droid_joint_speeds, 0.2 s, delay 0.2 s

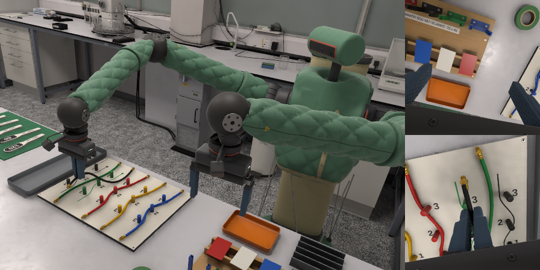R joints -47 125 33 81 116 -75 12, 828 -628 73, 1 0 -100, -3 -100 0, 6. L joints 106 7 -89 65 103 -99 59, 889 -138 215, 0 0 -100, 0 -100 0, 110. Torso joints 463. Camera 1435 53 653, -82 -37 -44, -44 89 8

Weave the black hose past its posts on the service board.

[0.45, -0.21, 0.01, 0.41, -0.12, -0.32, 0.32, 1.00, 0.00, 0.00, 0.00, -0.01, 0.00, 0.00, 0.00, 0.00, 0.000]
